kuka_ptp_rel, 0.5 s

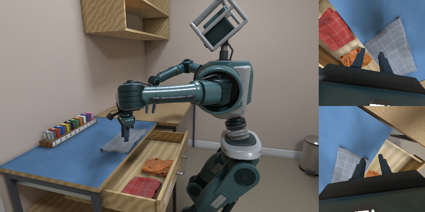R joints 102 51 -113 109 85 -69 -73, 472 -230 913, 17 0 -99, -75 -65 -13, 37. L joints 93 36 -105 101 84 -70 -70, 484 131 886, 13 -6 -99, 69 -72 13, 38. Torso joints 383. Base. Camera 56 956 1303, 27 -92 -27, -96 -28 -2

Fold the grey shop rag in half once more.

R: PTP_REL {A1 2.91, A2 3.74, A3 -0.39, A4 -6.88, A5 7.46, A6 -3.30, A7 -30.36}
R: GRIP(39.5)
L: PTP_REL {A1 0.96, A2 -3.69, A3 -0.87, A4 -9.16, A5 7.12, A6 -0.95, A7 -23.85}
SET_torso({t1 -3.0})
